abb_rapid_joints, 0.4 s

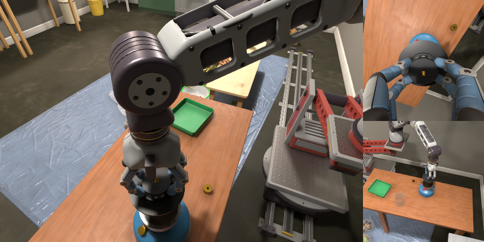R joints 49 47 60 -1 72 -165, 769 -537 953, -1 -1 -100, -45 89 -1, 41, tips 19 -29 146, 18 29 146, -18 28 146, -18 -29 146. Torso joints 339. Camera 956 -406 1337, -67 -28 -69, -40 92 1
MoveAbsJ [48.9,47.1,60.5,-0.7,72.1,-165.2], vmax, fine, tool0;
g_MoveTo 41.4;
Set_thumb [18.8,-28.9,145.7];
Set_index [18.4,28.5,145.9];
Set_middle [-18.4,28.4,145.6];
Set_ring [-18.4,-28.6,145.8];
Set_torso [339.4];

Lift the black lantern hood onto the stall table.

MoveAbsJ [48.9,46.2,57.2,-0.7,76.4,-163.9], vmax, fine, tool0;
g_MoveTo 26.8;
Set_thumb [18.4,-16.5,142.3];
Set_index [18.4,10.1,140.7];
Set_middle [-18.4,10.9,140.6];
Set_ring [-18.4,-9.9,140.3];
